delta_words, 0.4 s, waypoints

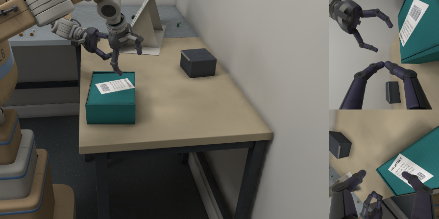R -92 484 1093, 20 90 38, -56 43 -71, 85, tips 0 -51 146, 0 50 147. L -149 490 1196, 84 11 -53, -16 98 -6, 0, tips 0 8 146, 0 -6 146. Base. Camera 636, 2 52 85, 100 -5 0

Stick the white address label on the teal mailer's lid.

R right 14 down 3 away 19 tipaway 4 cw 27 tipleft 10 open 1t500500500i500500500 L right 7 up 1 away 30 tipaway 0t500489495i500516492 B500500500
